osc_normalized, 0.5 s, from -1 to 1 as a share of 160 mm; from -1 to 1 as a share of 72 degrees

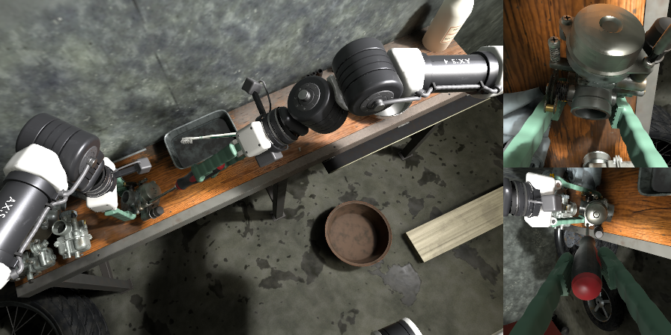R 687 109 190, 16 80 -58, 24 -60 -76, 26. L 761 315 30, 1 3 -100, -97 22 0, 42. Camera 421 102 805, 35 -11 -93, -42 -91 -5

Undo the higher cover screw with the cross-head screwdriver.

[0.000, 0.002, 0.000, -0.130, -0.602, 0.444, 0.99, 0.000, 0.000, 0.000, 0.000, 0.000, 0.000, 0.46]
